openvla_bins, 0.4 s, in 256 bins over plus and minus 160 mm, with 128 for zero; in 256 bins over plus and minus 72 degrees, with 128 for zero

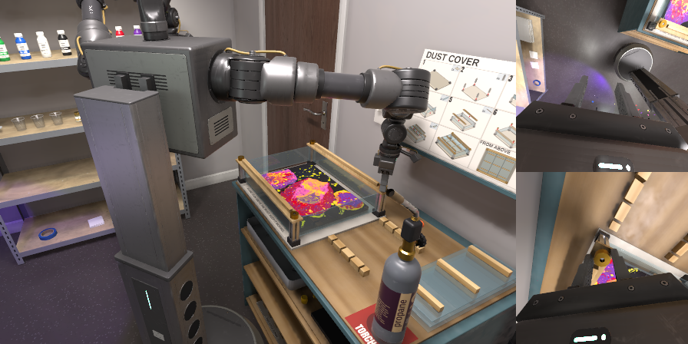R 445 47 1160, 3 88 48, -44 44 -78, 33. L -344 -412 1365, 3 88 48, 45 42 -79, 50. Base. Camera 1588, -3 -88 -48

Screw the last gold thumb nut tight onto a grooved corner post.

128 128 128 128 127 128 37 128 128 128 128 128 128 116 128 128 128
